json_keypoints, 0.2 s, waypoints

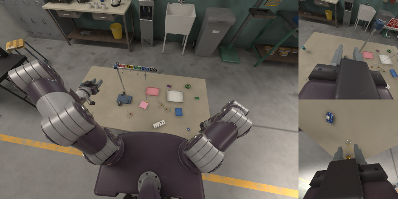R 307 -447 814, 0 0 -100, 87 -49 0, 36. L 476 386 1220, 93 -10 -36, -10 -99 0, 36. Base. Camera 10 4 1793, 51 3 -86, 6 -100 0
{"right": {"points": [306.0, -446.6, 934.5, 282.0, -432.9, 814.4, 331.0, -460.6, 814.6]}, "left": {"points": [364.4, 397.6, 1263.0, 473.0, 358.4, 1220.0, 478.7, 413.8, 1220.0]}, "base": [0.0, 0.0, 0.000]}

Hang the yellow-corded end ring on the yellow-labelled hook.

{"right": {"points": [305.9, -446.5, 934.5, 282.0, -432.8, 814.3, 331.0, -460.6, 814.6]}, "left": {"points": [363.9, 438.7, 1266.3, 470.4, 400.3, 1217.9, 476.0, 455.7, 1218.1]}, "base": [0.2, 0.5, 0.000]}
